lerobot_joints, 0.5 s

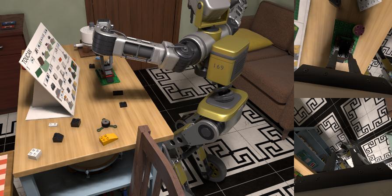R joints 121 77 -81 127 -58 115 -72, 270 -300 1026, 0 0 -100, -76 -65 0, 42. L joints 116 50 -117 101 -75 81 16, 449 249 888, 0 0 -100, -49 -87 0, 31. Torso joints 301. Base. Camera -429 1032 1509, 51 -64 -57, -78 -63 2
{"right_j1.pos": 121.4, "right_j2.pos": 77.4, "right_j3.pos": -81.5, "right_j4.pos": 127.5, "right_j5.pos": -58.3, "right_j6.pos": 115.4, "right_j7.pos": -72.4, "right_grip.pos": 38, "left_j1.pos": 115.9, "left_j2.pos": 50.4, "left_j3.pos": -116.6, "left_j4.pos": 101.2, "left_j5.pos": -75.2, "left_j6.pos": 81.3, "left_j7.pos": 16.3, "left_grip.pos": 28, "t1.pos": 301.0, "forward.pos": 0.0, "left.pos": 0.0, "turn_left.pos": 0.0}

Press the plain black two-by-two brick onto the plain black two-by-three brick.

{"right_j1.pos": 121.4, "right_j2.pos": 77.5, "right_j3.pos": -81.5, "right_j4.pos": 127.6, "right_j5.pos": -58.4, "right_j6.pos": 115.3, "right_j7.pos": -72.4, "right_grip.pos": 38, "left_j1.pos": 116.9, "left_j2.pos": 50.3, "left_j3.pos": -116.8, "left_j4.pos": 101.2, "left_j5.pos": -74.5, "left_j6.pos": 81.7, "left_j7.pos": 16.1, "left_grip.pos": 38, "t1.pos": 301.8, "forward.pos": 0.0, "left.pos": 0.0, "turn_left.pos": 0.0}
